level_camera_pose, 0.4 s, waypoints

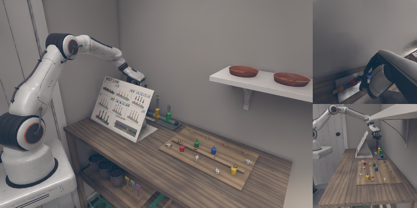R -123 484 1249, 0 100 7, 100 0 8, 0, tips 25 52 154, 26 80 157, 9 63 96, -14 59 85, -30 57 77. Base. Camera 639, 1 41 91, 100 -2 0
R469621562500600507600500508000t500500500i500500500m500500500r500500500l500500500 B500500500

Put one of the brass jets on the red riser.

R469625563499600510600500508000t500502499i500498499r499500499l501500499
